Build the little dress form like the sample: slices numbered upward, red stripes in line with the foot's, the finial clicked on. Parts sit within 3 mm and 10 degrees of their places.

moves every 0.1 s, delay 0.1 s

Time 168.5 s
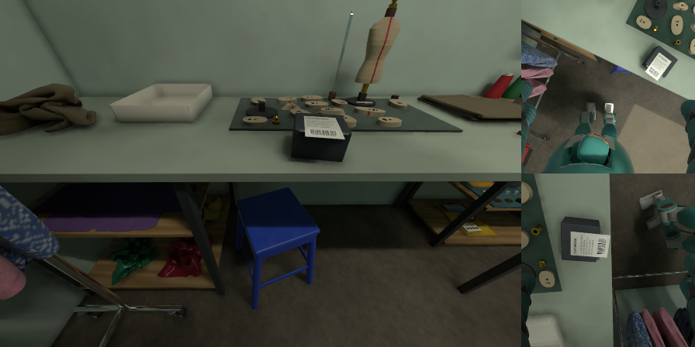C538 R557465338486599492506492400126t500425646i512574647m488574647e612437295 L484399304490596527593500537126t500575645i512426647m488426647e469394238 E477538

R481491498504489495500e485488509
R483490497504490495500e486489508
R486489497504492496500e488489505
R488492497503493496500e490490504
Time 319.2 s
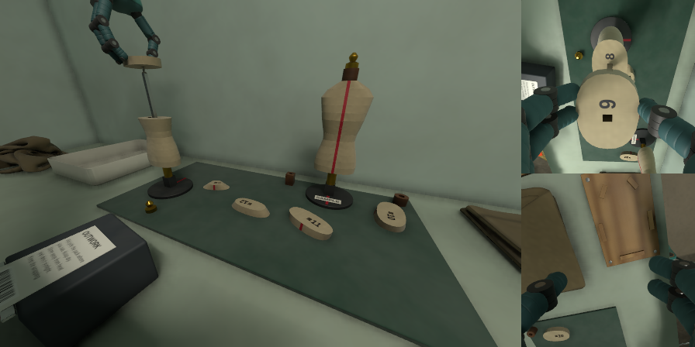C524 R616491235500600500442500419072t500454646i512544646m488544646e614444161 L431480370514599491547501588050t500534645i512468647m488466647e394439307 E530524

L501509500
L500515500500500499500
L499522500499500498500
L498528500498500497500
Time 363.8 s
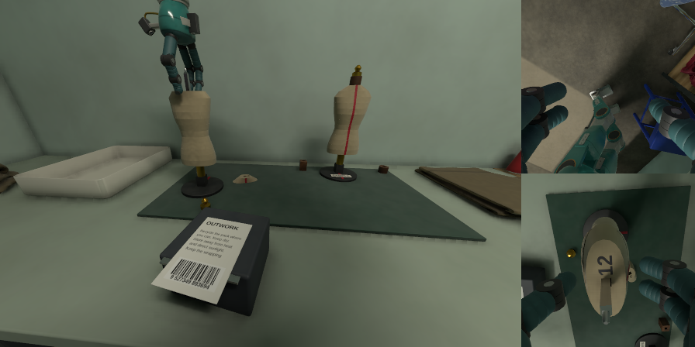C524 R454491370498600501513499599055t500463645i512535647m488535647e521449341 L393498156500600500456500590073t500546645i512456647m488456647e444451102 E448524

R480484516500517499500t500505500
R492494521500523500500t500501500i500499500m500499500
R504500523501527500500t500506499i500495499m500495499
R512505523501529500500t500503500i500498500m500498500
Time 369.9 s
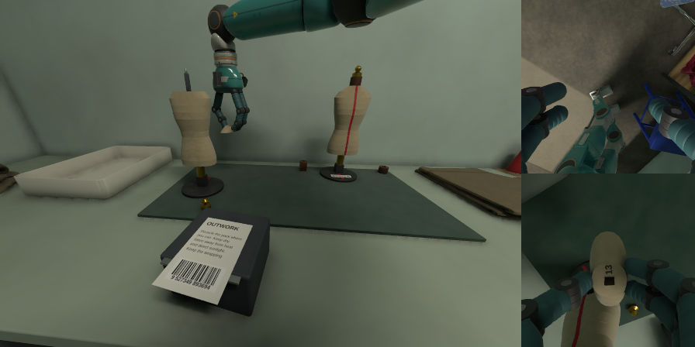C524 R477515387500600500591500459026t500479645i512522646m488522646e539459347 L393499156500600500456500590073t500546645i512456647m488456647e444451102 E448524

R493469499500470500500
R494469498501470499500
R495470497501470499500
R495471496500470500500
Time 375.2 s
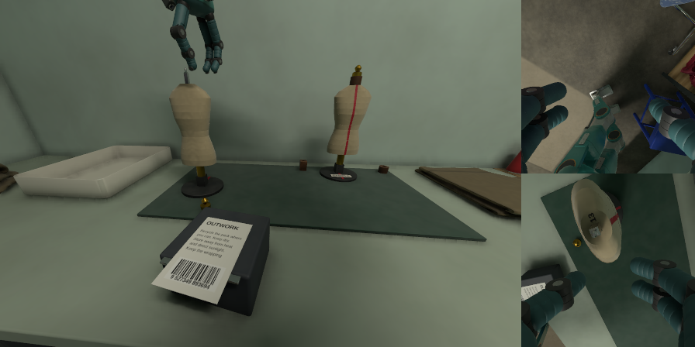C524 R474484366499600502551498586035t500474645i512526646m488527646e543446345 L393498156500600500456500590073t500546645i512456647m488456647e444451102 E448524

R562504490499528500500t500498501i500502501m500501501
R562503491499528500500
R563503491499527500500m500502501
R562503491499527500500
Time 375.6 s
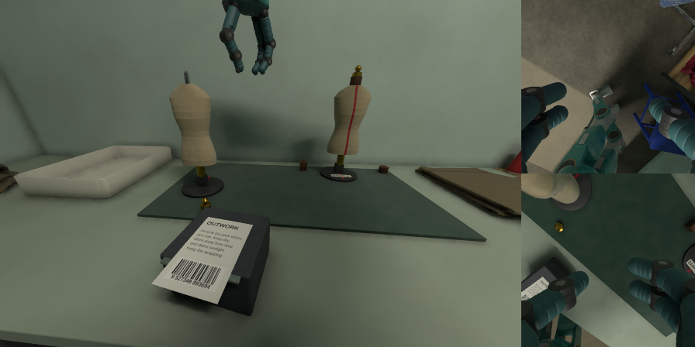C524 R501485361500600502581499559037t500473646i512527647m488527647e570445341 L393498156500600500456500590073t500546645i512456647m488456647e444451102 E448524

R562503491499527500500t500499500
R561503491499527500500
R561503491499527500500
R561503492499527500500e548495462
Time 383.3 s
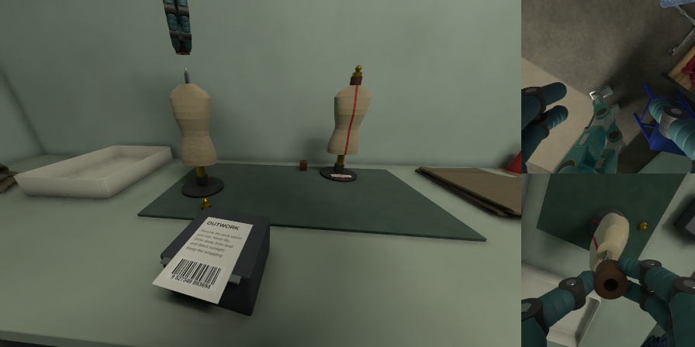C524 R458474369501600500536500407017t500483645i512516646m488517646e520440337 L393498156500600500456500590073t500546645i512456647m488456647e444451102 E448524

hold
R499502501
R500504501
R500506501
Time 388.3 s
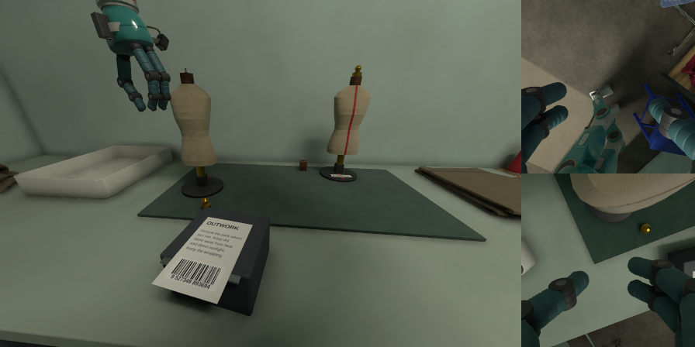C524 R440506351508600499595492468034t500474645i512525647m488525646e507456335 L393498156500600500456500590073t500546645i512456647m488456647e444451102 E448524

R489534480499469498500
R495533482499470499500
R500534484500470499500
R507534487500470498500
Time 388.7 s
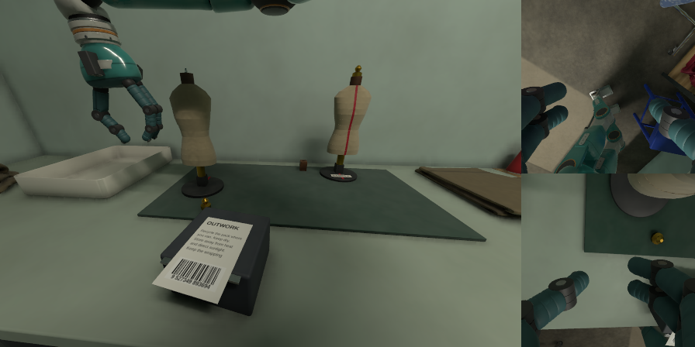C524 R437521343511599502599489513034t500474645i512525647m488525646e505463335 L393498156500600500456500590073t500546645i512456647m488456647e444451102 E448524

R514534489500470498500
R524534493500470498500
R534533496500470498500
R546531501500472499500
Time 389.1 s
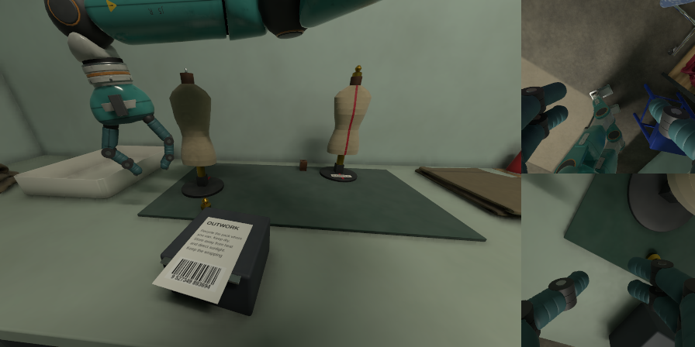C524 R447536339511599508582486555034t500474645i512525647m488525646e514469340 L393498156500600500456500590073t500546645i512456647m488456647e444451102 E448524

R552528505500475499500
R546521506500482499500
R534513505500489499500
R518506503500494499500e515496504
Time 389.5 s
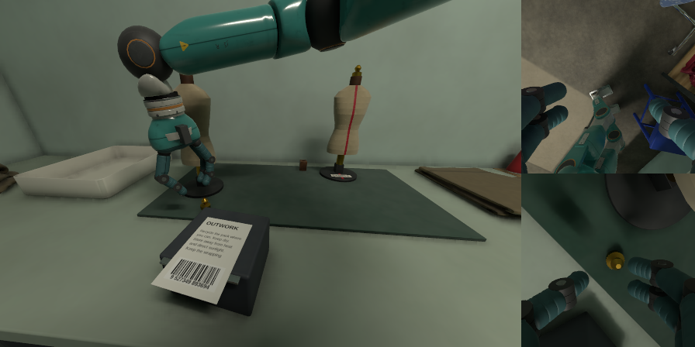C524 R466545341510599512564485576034t500474645i512525647m488525646e531470346 L393498156500600500456500590073t500546645i512456647m488456647e444451102 E448524

hold
R499500500500500500500
hold
R500501500
R499508501
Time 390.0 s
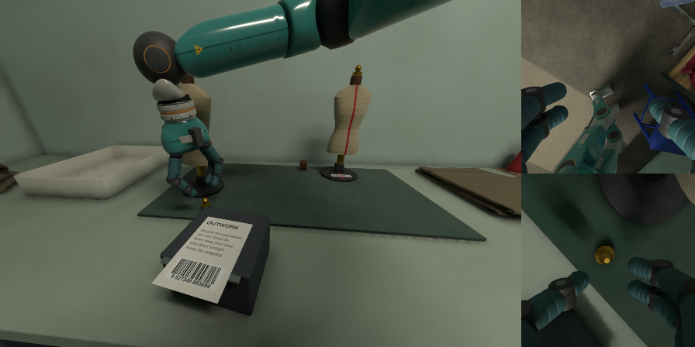C524 R467545342510599512562485577034t500474645i512525647m488525646e532469346 L393498156500600500456500590073t500546645i512456647m488456647e444451102 E448524

R498516502500501500500
R498519502
R498517502
R499514502
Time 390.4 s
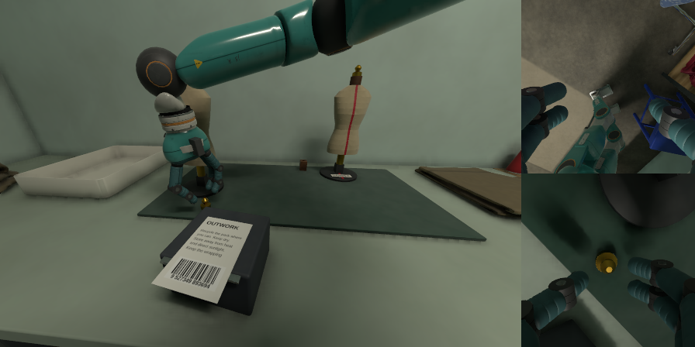C524 R466552342510599512563485576034t500474645i512525647m488525646e531473346 L393498156500600500456500590073t500546645i512456647m488456647e444451102 E448524

R500511501t500504500i500496500m500496500
R500506500t500505500i500495500m500495500
Ri500495500
Rt500505500i500495500m500495500
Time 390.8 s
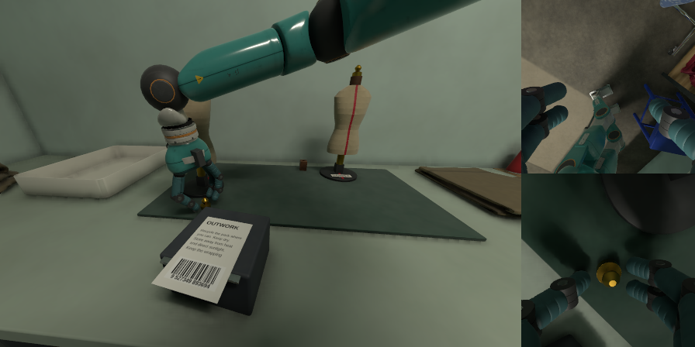C524 R466556343510599512563485576027t500478645i512522647m488522647e530475346 L393498156500600500456500590073t500546645i512456647m488456647e444451102 E448524

R500500500t500505500i500495500m500495500
Rt500505500i500495500m500495500
Rt500505500i500495500m500495500
Rt500505500i500495500m500495500
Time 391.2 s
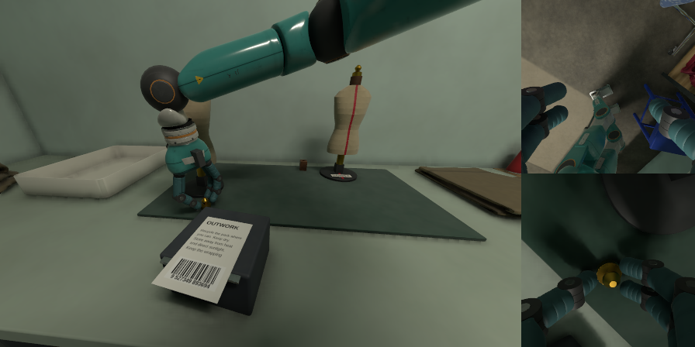C524 R466556343510599512563485576017t500483645i512517647m488517647e530475346 L393498156500600500456500590073t500546645i512456647m488456647e444451102 E448524

Rt500505500i500495500m500495500
Rt500505500i500495500m500495500
Rt500505500i500495500m500495500
Rt500501499i500499499m500499499
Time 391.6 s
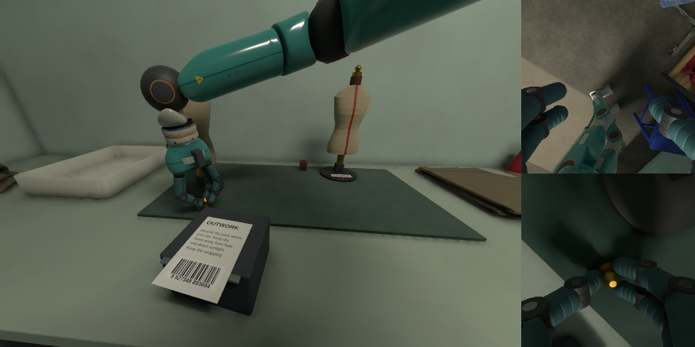C524 R466556343510599512563485576007t500488646i512512647m488512647e530475346 L393498156500600500456500590073t500546645i512456647m488456647e444451102 E448524

Rt500506497i500494497m500495497
Rt500512494i500490495m500490495
R500498500t500516493i500488495m500488495
R500484500500499500500t500515493
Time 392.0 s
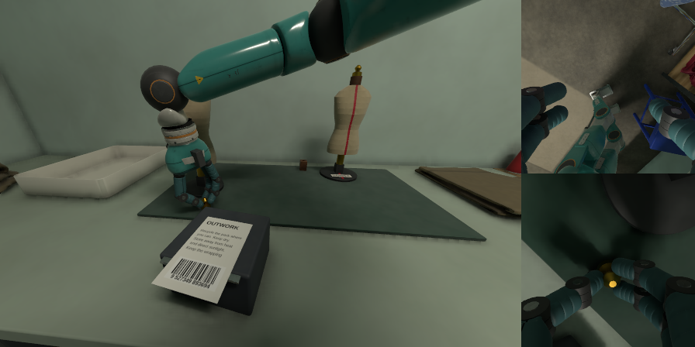C524 R466556343510599512563485576005t500489645i512511646m488511646e530474346 L393498156500600500456500590073t500546645i512456647m488456647e444451102 E448524

R498467500500497500500
R494453500501489500500i500488495m500488495
R490446501500481500500
R488443501500476500500
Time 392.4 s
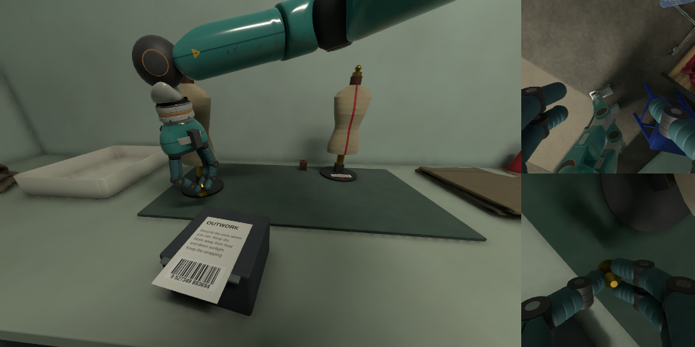C524 R465540343508599513554484583004t500490645i512511646m488511646e532466346 L393498156500600500456500590073t500546645i512456647m488456647e444451102 E448524

R488443502500474499500
R488443502500474499500
R488442502500474500500
R489442503500475500500e497475495
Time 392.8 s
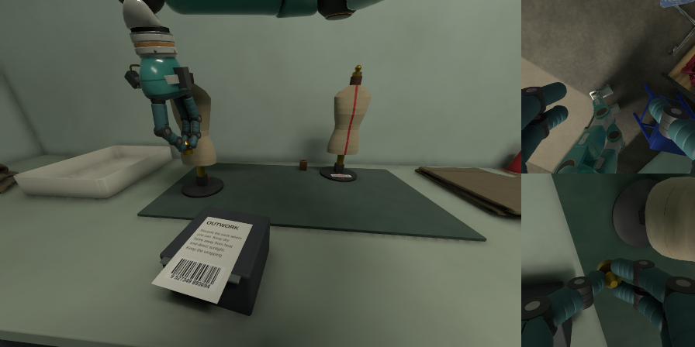C524 R459516344503599515519485597004t500490645i512511646m488511646e531455345 L393498156500600500456500590073t500546645i512456647m488456647e444451102 E448524

R489443504500476500500e495474493
R490444505500477499500
R491442507500478499500
R495446513500482500500
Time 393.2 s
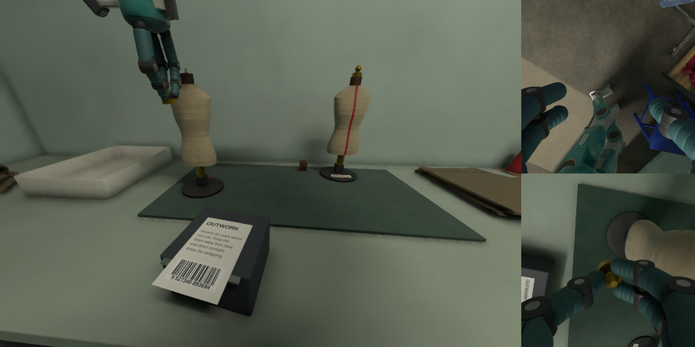C524 R455491346497599515484485598004t500490645i512511646m488511646e529445342 L393499156500600500456500590073t500546645i512456647m488456647e444451102 E448524

R500451522501487500500
R506467537501492500500
R509485547500495500500
R509498543500497500500
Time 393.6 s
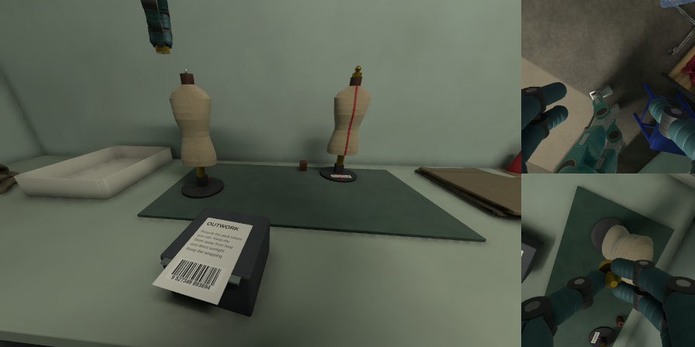C524 R456474358495599514468485593004t500490645i512511646m488511646e528441340 L393499156500600500456500590073t500546645i512456647m488456647e444451102 E448524

R506503531
R503503516
hold
hold
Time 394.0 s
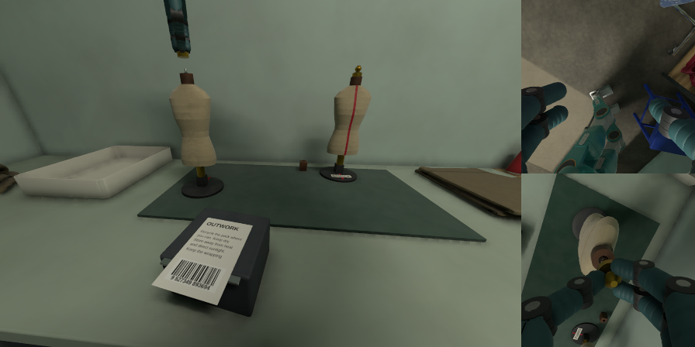C524 R458474369494599514466485593004t500490645i512511646m488511646e528442341 L393499156500600500456500590073t500546645i512456647m488456647e444451102 E448524

hold
hold
R500503499
R500505499
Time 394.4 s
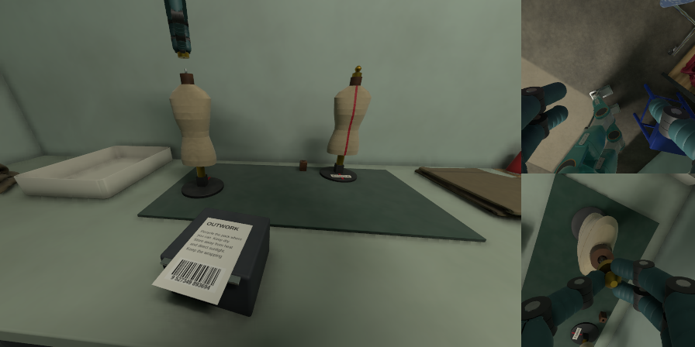C524 R458475368494599514466484593004t500490645i512511646m488511646e529442341 L393499156500600500456500590073t500546645i512456647m488456647e444451102 E448524

R501505499
R501505499501500501500
R500506499
R500506499
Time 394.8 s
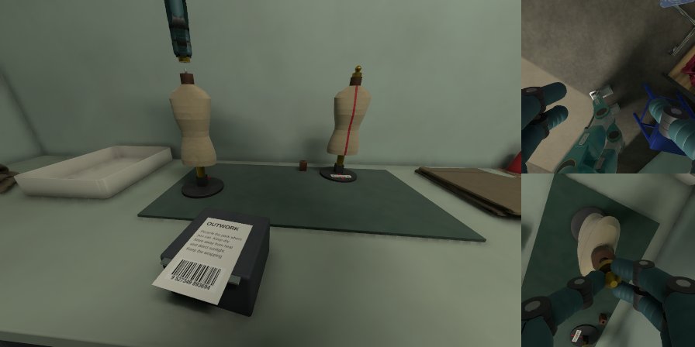C524 R458477368493599515466483593004t500490645i512511646m488511646e530443341 L393499156500600500456500590073t500546645i512456647m488456647e444451102 E448524

R500506499
R500506500
R500505500500499501500
R501505500
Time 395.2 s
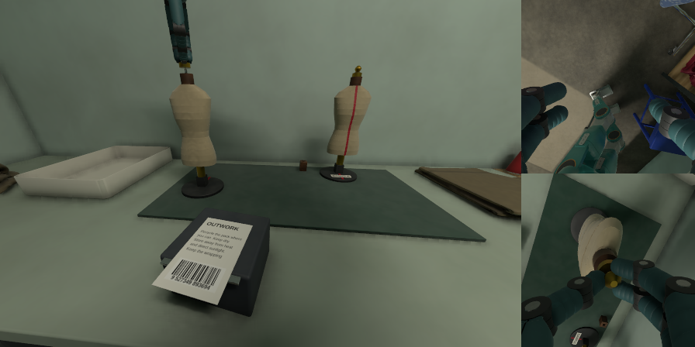C524 R458480368493599515466483592004t500490645i512511646m488511646e531444342 L393499156500600500456500590073t500546645i512456647m488456647e444451102 E448524

R501505500500500500500
R500506500
R499506500
R500500500
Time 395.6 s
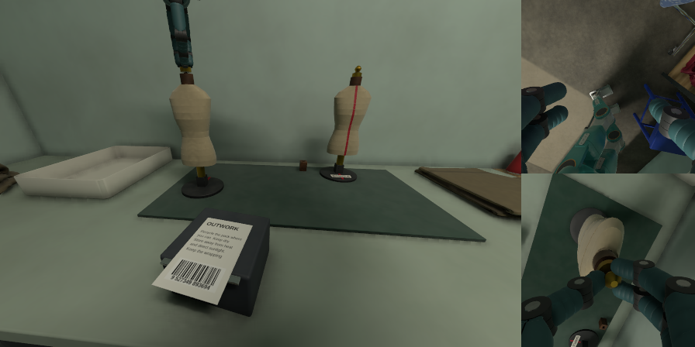C524 R458481368493598516466483592004t500490645i512511646m488511646e532445343 L393499156500600500456500590073t500546645i512456647m488456647e444451102 E448524

hold
hold
hold
hold
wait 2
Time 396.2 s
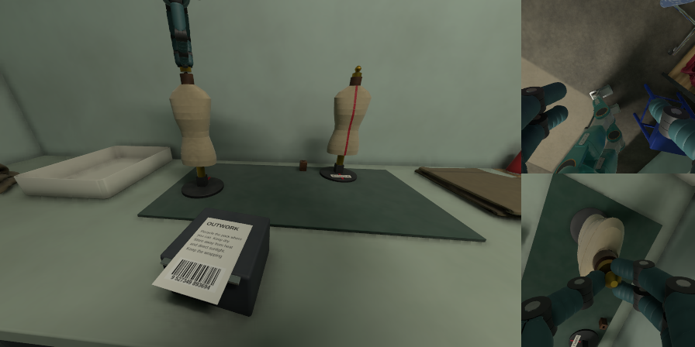C524 R458481368493599515466483592004t500490645i512511646m488511646e532445342 L393499156500600500456500590073t500546645i512456647m488456647e444451102 E448524

R500502500
R500504500
R500506500
R500509500
R500511501
R500513501
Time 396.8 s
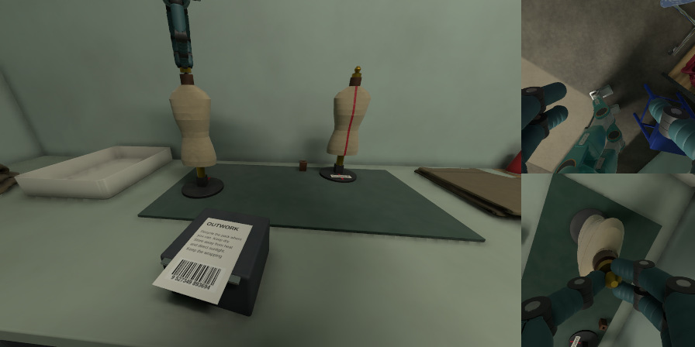C524 R458482368492598516466482592004t500490644i512511646m488511646e532445343 L393499156500600500456500590073t500546645i512456647m488456647e444451103 E448524

R500516502
R500518502
R499501502500500500500 L499500502
R500501502499500499500t500512495i500489496m500488496
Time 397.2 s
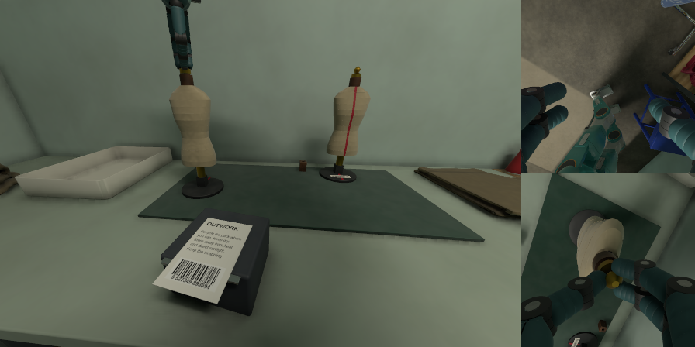C524 R458482368491598517466481592004t500491644i512511646m488512646e532446343 L393499156500600500456500590073t500546645i512456647m488456647e443451103 E448524

hold
hold
hold
Rt500513493i500488495
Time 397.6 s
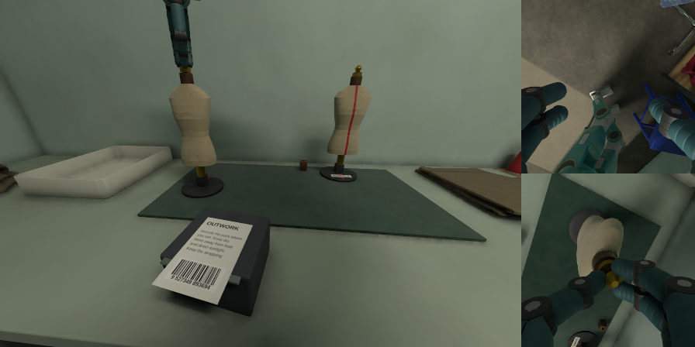C524 R458481368492598516466482592004t500491644i512511646m488512646e532445343 L393499156500600500456500590073t500546645i512456647m488456647e444451102 E448524

hold
R500500500500500499500
R500499500
R500498500
hold
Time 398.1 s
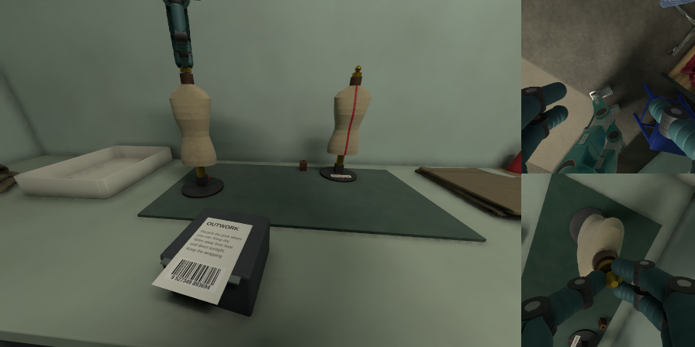C524 R458481368493598516466483592004t500490644i512511646m488511646e532445343 L393499156500600500456500590073t500546645i512456647m488456647e444451102 E448524

hold
hold
R499501500
R499503500t500510496i500491497m500491497
